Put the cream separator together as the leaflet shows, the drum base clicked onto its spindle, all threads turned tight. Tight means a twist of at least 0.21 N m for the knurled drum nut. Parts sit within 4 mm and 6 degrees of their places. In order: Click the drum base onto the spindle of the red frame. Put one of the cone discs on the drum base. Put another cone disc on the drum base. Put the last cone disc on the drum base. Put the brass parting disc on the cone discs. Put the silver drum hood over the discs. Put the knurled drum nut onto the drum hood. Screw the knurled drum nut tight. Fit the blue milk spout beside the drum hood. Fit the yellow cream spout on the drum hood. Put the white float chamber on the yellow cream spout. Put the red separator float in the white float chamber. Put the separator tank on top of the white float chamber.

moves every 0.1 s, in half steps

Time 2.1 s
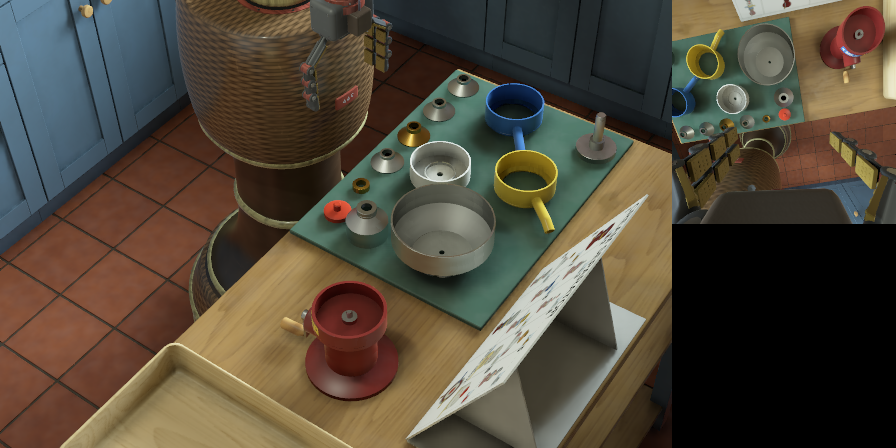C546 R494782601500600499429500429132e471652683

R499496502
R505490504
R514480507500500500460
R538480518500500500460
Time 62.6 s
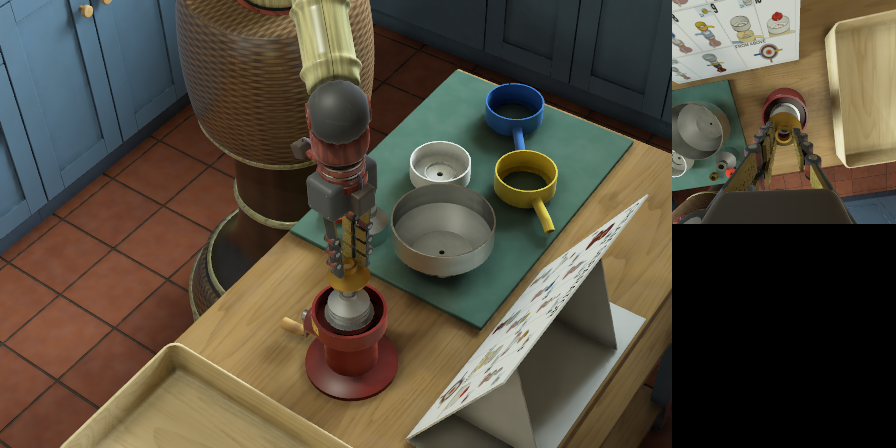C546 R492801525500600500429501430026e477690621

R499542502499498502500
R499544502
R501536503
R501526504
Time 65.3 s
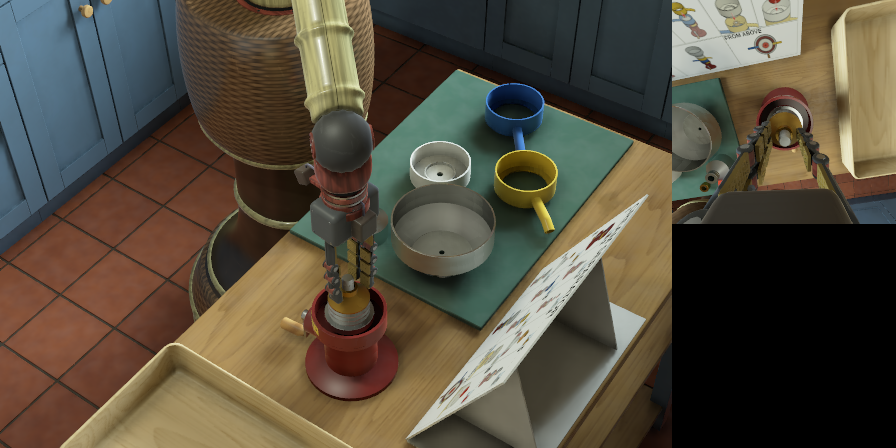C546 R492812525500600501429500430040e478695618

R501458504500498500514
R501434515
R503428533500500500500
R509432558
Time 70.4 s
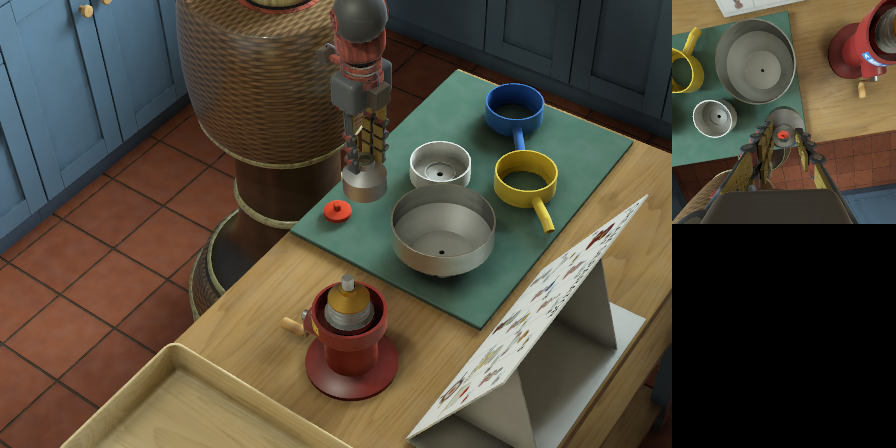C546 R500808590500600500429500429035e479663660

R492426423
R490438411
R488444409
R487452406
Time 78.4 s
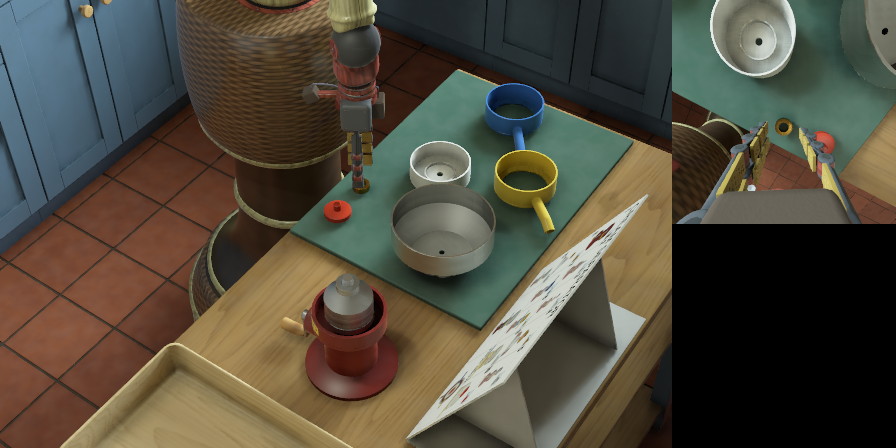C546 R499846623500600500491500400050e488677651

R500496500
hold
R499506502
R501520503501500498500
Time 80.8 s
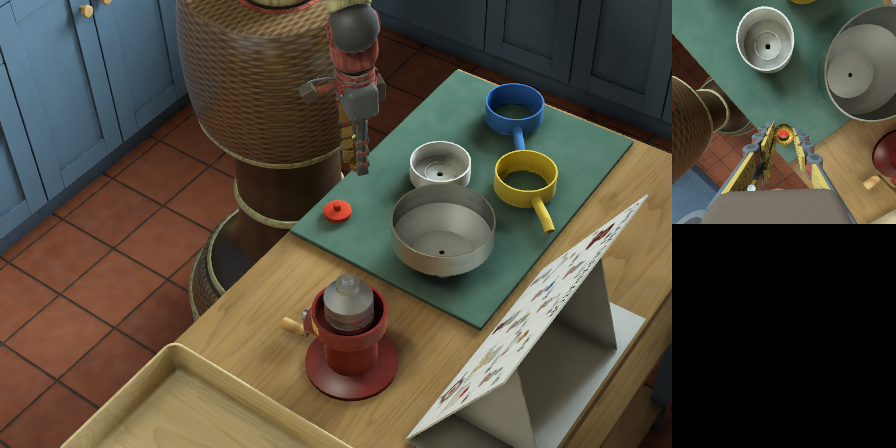C546 R498826607501600500532500405029e481667658

R493434419500462500500
R494438415498462499500
R493440414497462501500
R493444413497462501500
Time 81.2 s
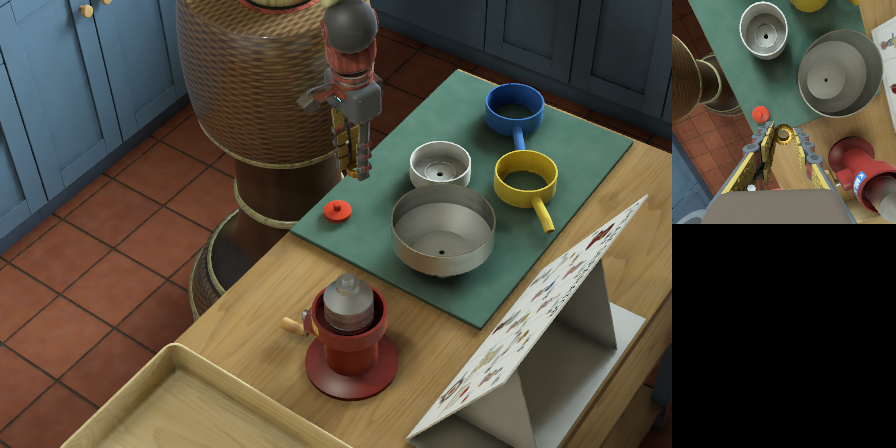C546 R497813589500600501557500418029e478665656

R494448411500464500500
R493454408500464500500
R493456406498462499500
R493458406498462499500
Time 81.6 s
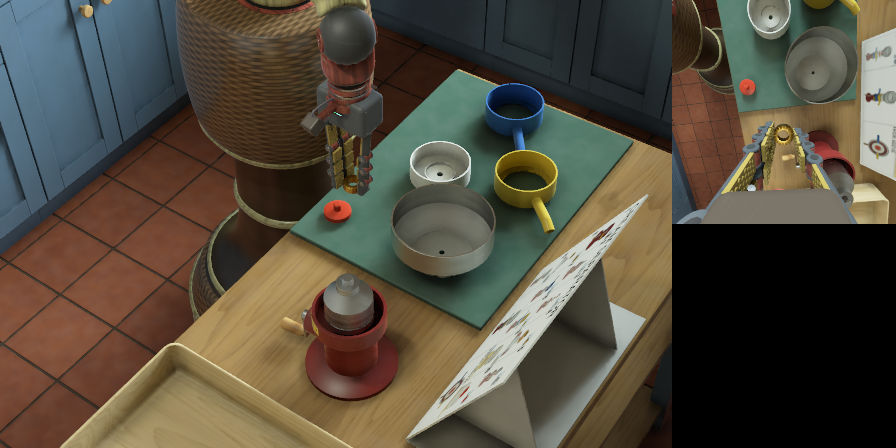C546 R495803569500600501577501437029e478668648

R493462406498462499500
R494468404498464499500
R493474402497464501500
R492482399497462501500
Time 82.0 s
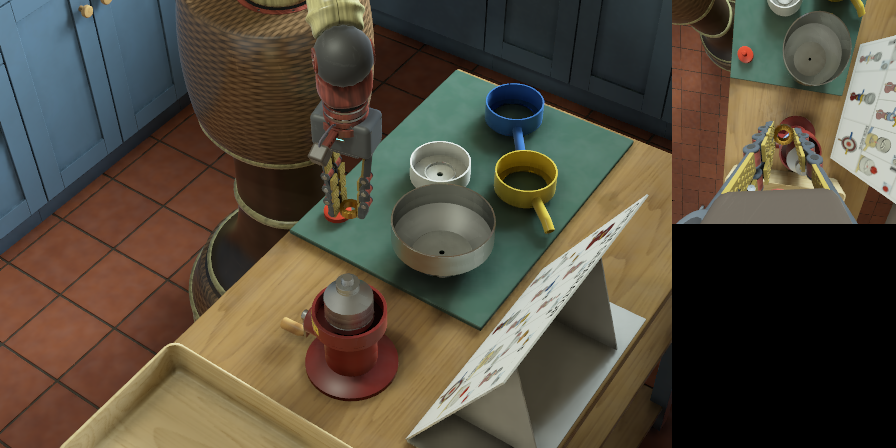C546 R494797548500600501592501460029e478674637

R493490402498462499500
R494504411498466499500
R494516423496470499500
R496522447496476499500
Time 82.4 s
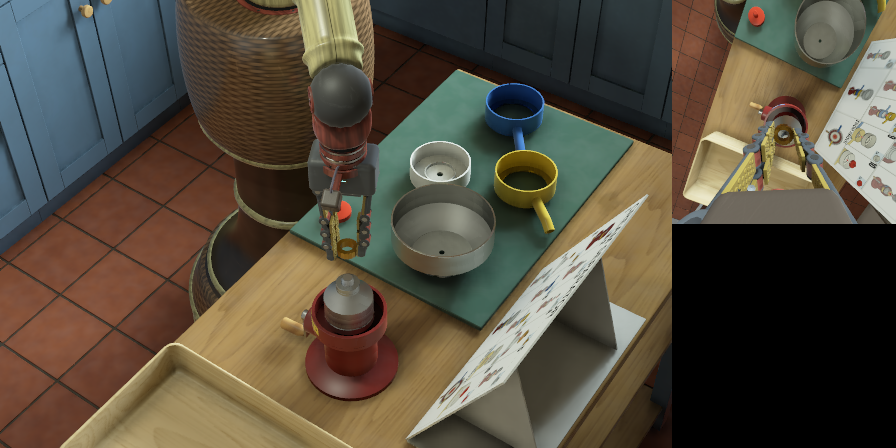C546 R492798529500600501599501485029e478686624

R499522474498484499500
R500512494
hold
hold
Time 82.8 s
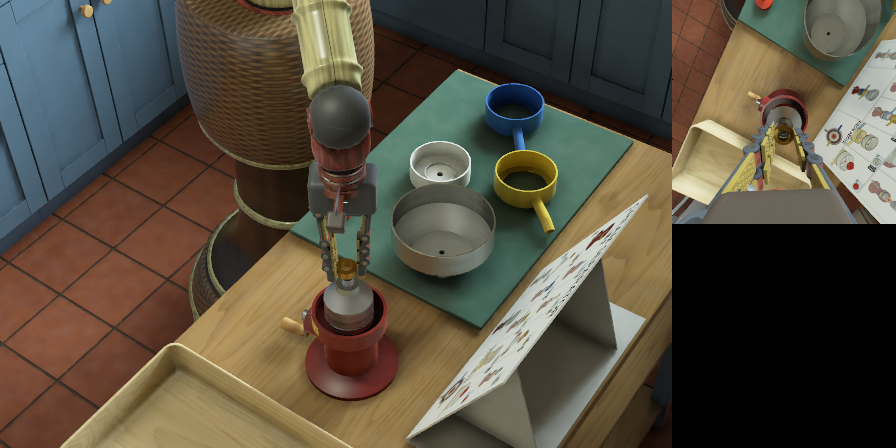C546 R492801525500600500600500492029e478690621

hold
hold
hold
R501496504
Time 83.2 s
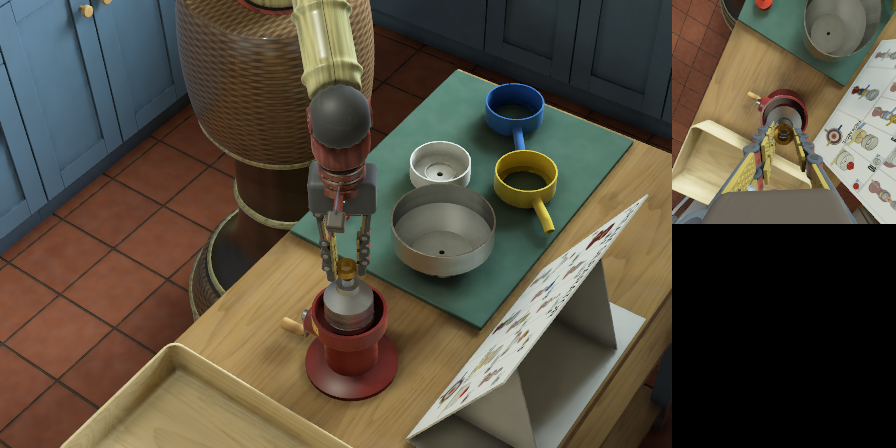C546 R492801525500600500600500492029e478691620

hold
hold
hold
R501506503
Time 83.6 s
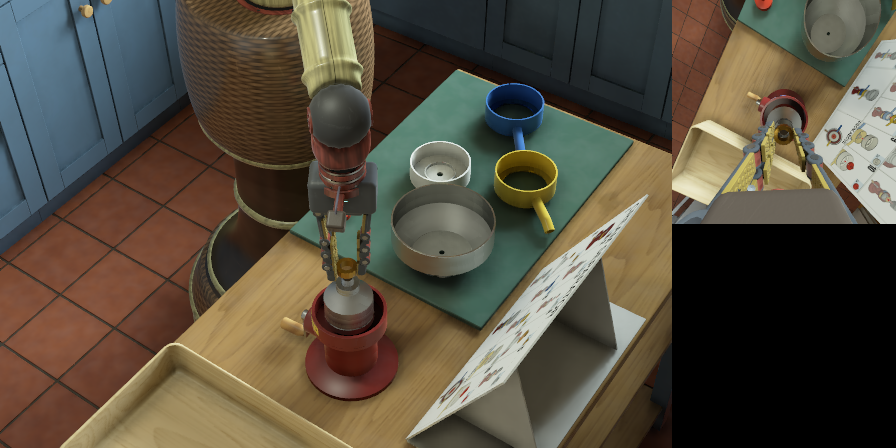C546 R492801525500600500600500492029e478690621

R501514503498500499500
R501518503
R501510503
R501506504
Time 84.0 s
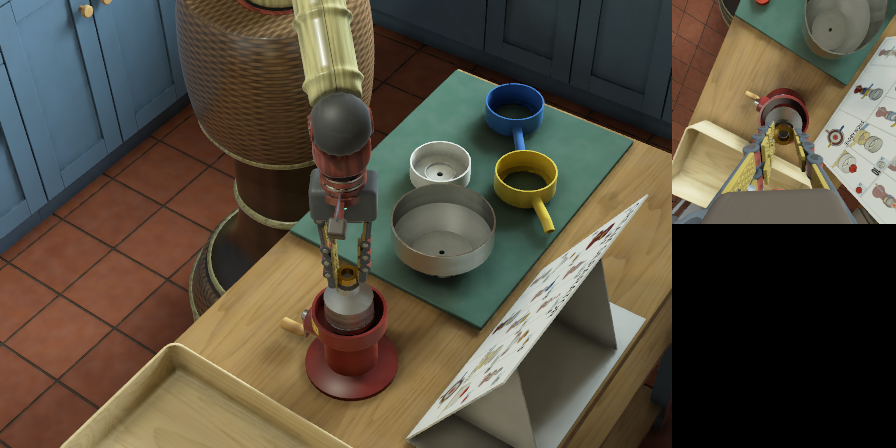C546 R492805524500600500600500492029e478692620

R501502504500508500500
R501502504500546500500
R501504504500588500500
R501504504500610500500
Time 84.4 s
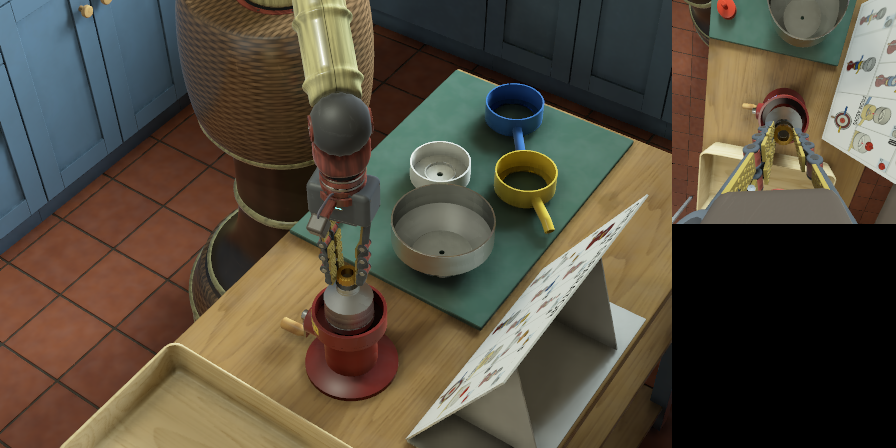C546 R492805524500600499588500452029e478692620

R501502504500616500500
R502502505500616500500
R502502505500616500500
R502502505500616500500
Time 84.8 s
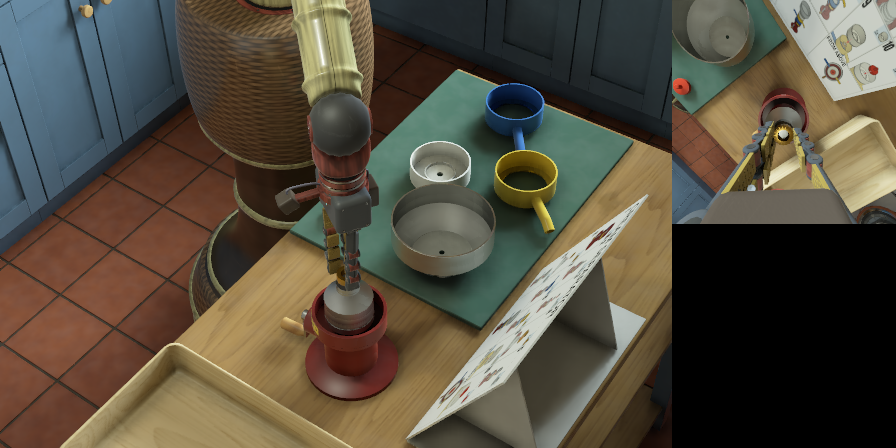C546 R492805524500600499523500403029e478692620

R502502505502616501500
R502502505502616501500
R502502505500616500500
R502502505500614500500
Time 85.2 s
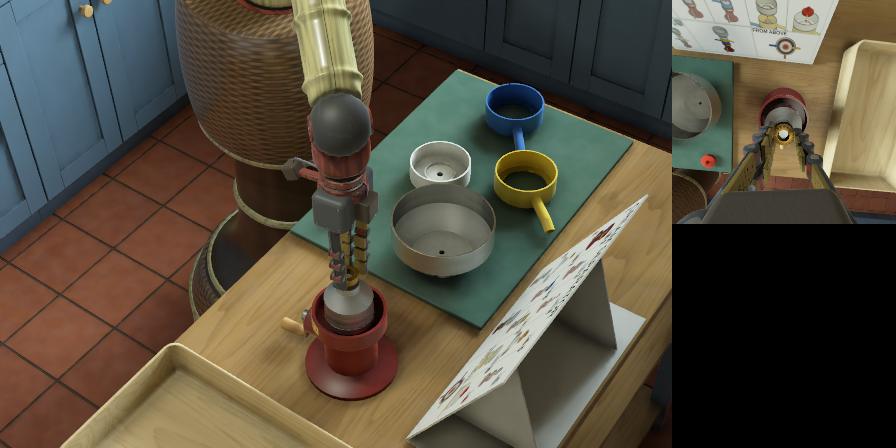C546 R492805525500600500443499418029e478692620

R502502505500614500500
R503502503500616500500
R503502503500616500500
R503502503500616500500
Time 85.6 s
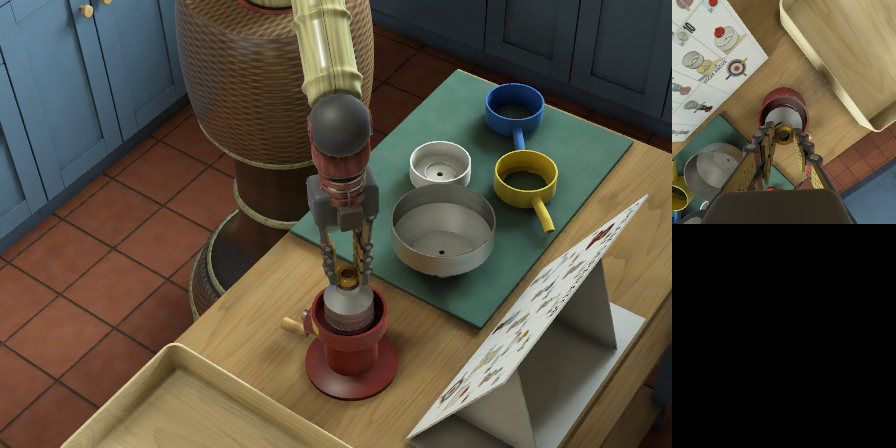C546 R492805525500600500401500487029e478692619

R503502503500616500500
R503502503500616500500
R503502503500616500500
R503502503500616500500
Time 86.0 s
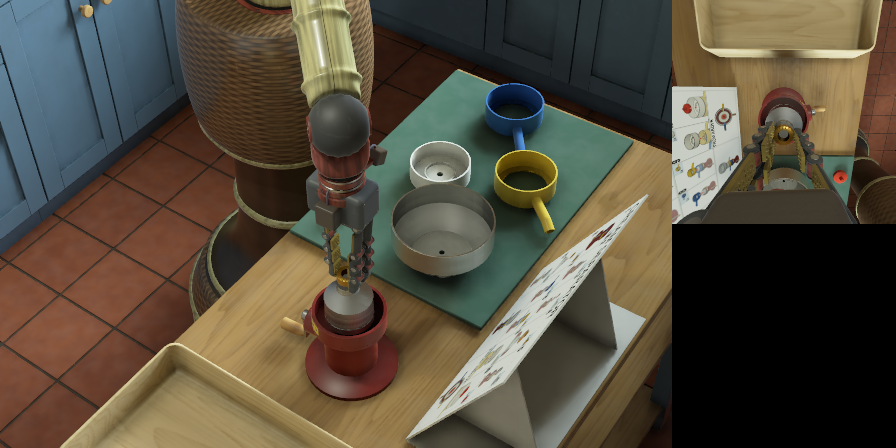C546 R492805525500600500424500565029e478693619

R503502503500616500500
R503502503500616500500
R501502503502616501500
R501502503502616501500
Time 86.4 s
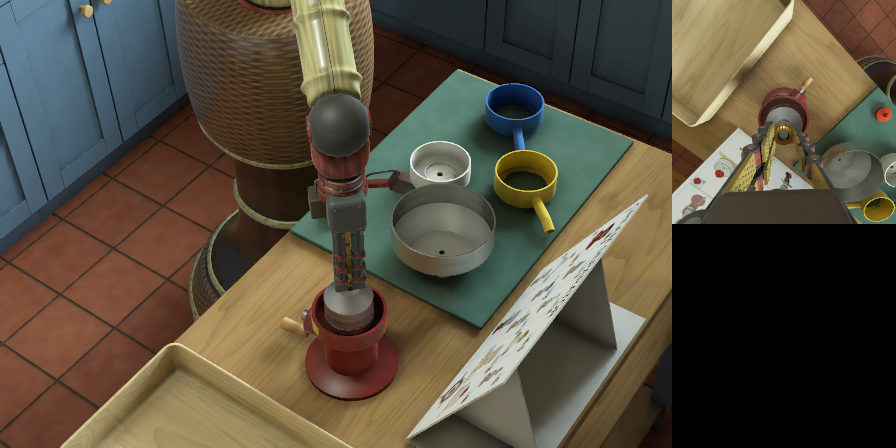C546 R492805525500600500497500600029e478692620

R501500503500616500500
R501500503500616500500
R501500503500616500500
R501500503500616500500
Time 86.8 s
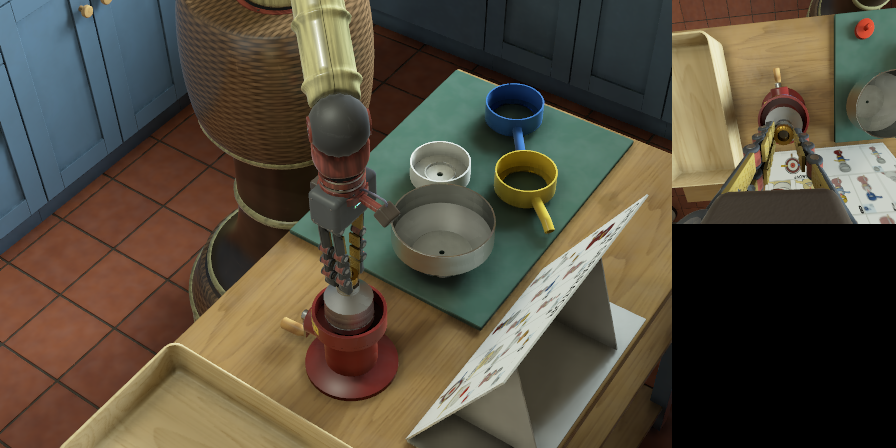C546 R492806525501600499572500569029e478692620

R501500503502608501513
R501500504502568501500
R501500504500526500500
hold
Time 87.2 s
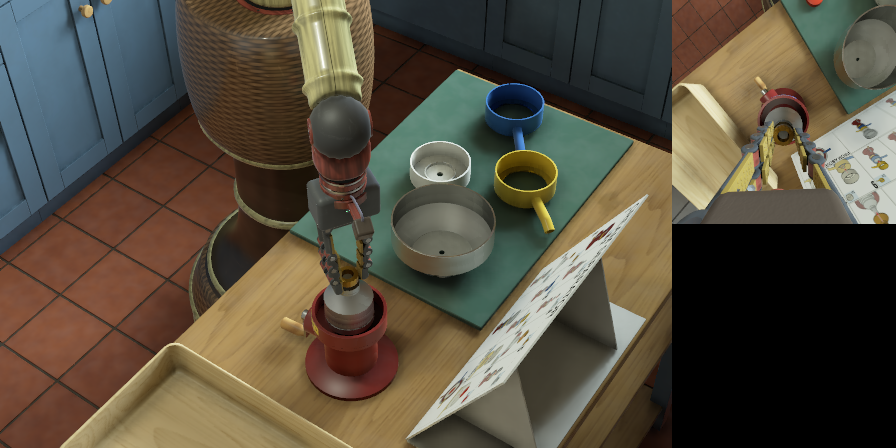C546 R492806525500600500594500535035e478693620

hold
hold
hold
hold
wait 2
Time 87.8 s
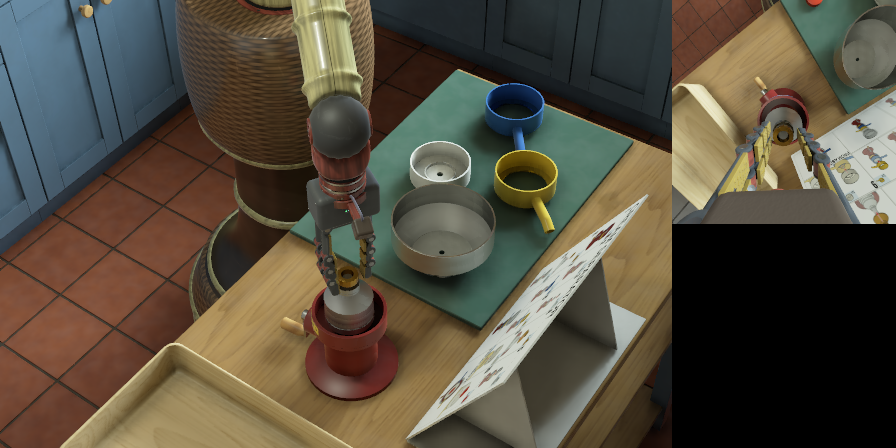C546 R492806525500600500594500535042e478692620

hold
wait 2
R501494504500458500500
R501494504500414500500
R499494502500394500500
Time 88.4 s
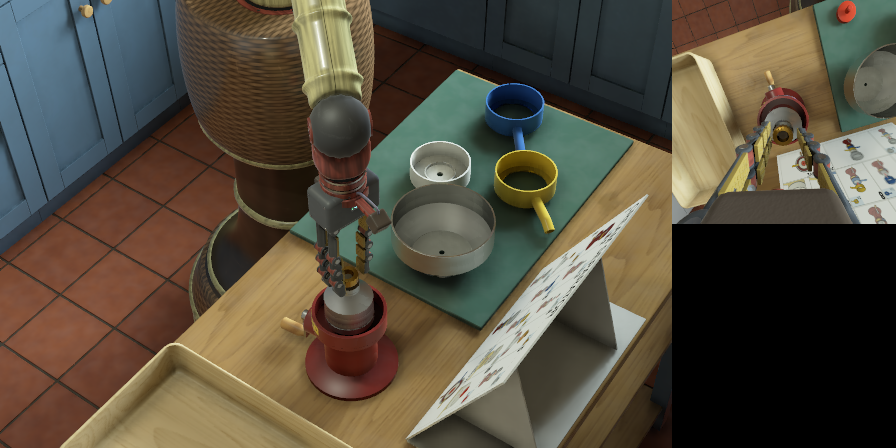C546 R492806525500600500573500568042e478692620

R499496502500392500500
R499496502498392499500
R501496504499392497500
R499496504501392498500
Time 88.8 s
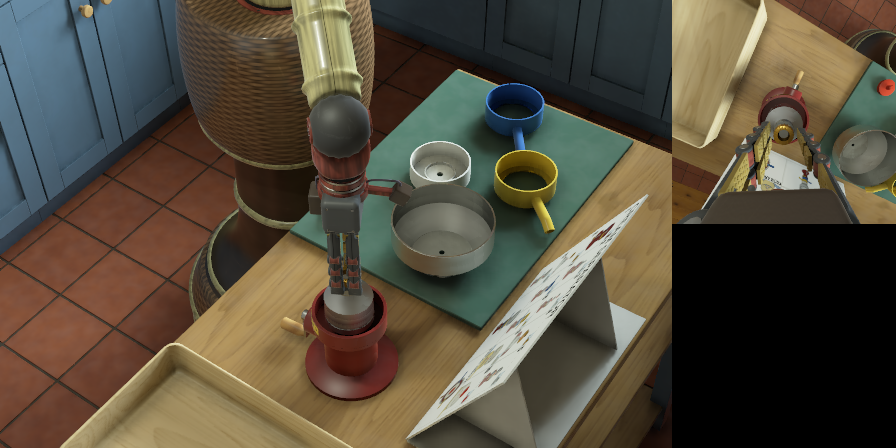C546 R492806525501600500503500600042e478692620

R499496504500394500500
R499496502500394500500
R501496503500392500500
R501496503500392500500
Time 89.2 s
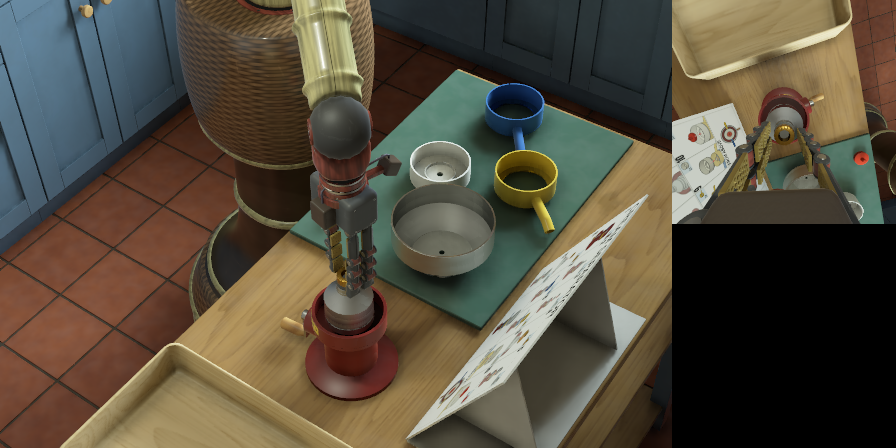C546 R492806525500600501431500573042e478693619

R499496504498392499500
R499494504499394497500
R499494504501394498500
R499496502500392500500
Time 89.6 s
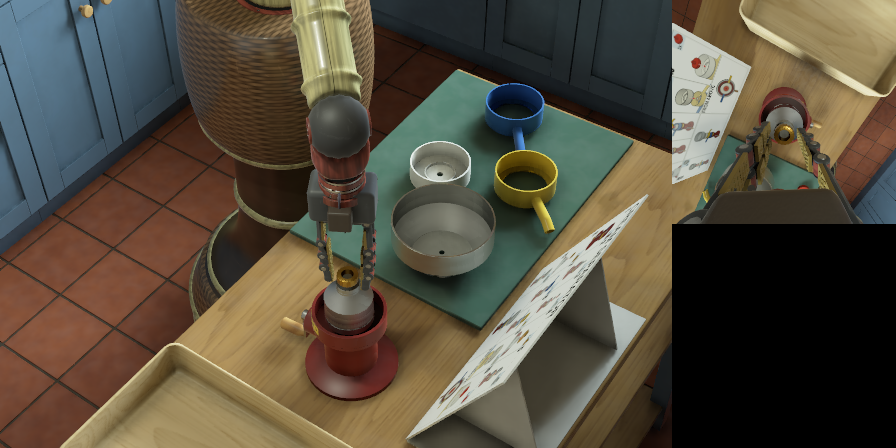C546 R492806525500600501400500503042e478693620

R501498503500392500500
R501496503500392500500
R499496504498392499500
R499496504498394499500
